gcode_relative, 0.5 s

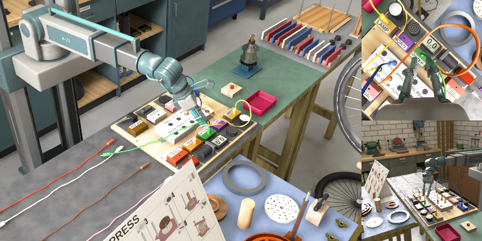R 749 128 95, 39 37 -84, 71 -71 2, 20. Camera 1369 -743 960, -49 60 -63, 75 66 5

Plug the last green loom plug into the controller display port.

G91 G1 X-33.5 Y-49.7 Z93.4 A-14.0 B12.4 C0.0 S20.0
